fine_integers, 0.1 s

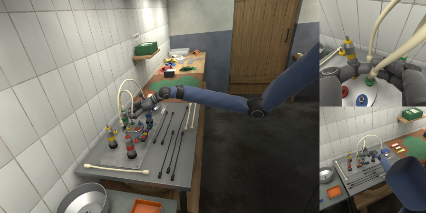R 996 -678 166, 89 -8 -44, -8 -100 2, 1, tips 0 -13 156, 15 4 156, -15 17 161. Base. Camera 882 290 701, -7 -88 -47, -98 14 -12
99585,-67759,16573,26161,-962,16254,131,0,-1329,15617,1517,399,15567,-1517,1705,16091,0,0,0

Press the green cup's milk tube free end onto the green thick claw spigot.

99555,-67704,16649,26219,-905,16229,0,0,-379,15115,1517,181,15411,-1517,185,15370,7,-4,0
